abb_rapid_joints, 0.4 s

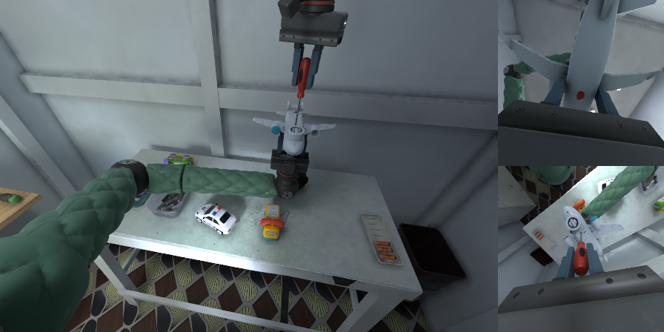R joints 144 28 -119 112 132 -75 87, 623 -28 546, 3 1 -100, 35 94 2, 22. L joints 67 27 -92 106 -114 -96 99, 651 -28 396, 0 0 100, 0 100 0, 51. Torso joints 664. Base. Head 9 39. Camera 149 13 683, 76 13 -64, 16 -99 0
T_ROB_R: MoveAbsJ [143.7,27.9,-119.5,111.8,132.2,-75.5,86.9], vmax, fine, tool0;
T_ROB_R: g_MoveTo 21.6;
T_ROB_L: MoveAbsJ [66.5,26.9,-92.0,105.9,-114.2,-96.4,99.3], vmax, fine, tool0;
T_ROB_L: g_MoveTo 51.3;
Set_torso [663.8];
Set_base [0.0,0.0,0.0];
Set_head [9.4,39.0];

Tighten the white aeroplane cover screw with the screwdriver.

T_ROB_R: MoveAbsJ [134.8,31.6,-108.9,112.0,125.4,-82.5,38.0], vmax, fine, tool0;
T_ROB_R: g_MoveTo 0.0;
T_ROB_L: MoveAbsJ [66.5,26.9,-92.1,105.8,-114.3,-96.5,99.3], vmax, fine, tool0;
T_ROB_L: g_MoveTo 41.3;
Set_torso [665.5];
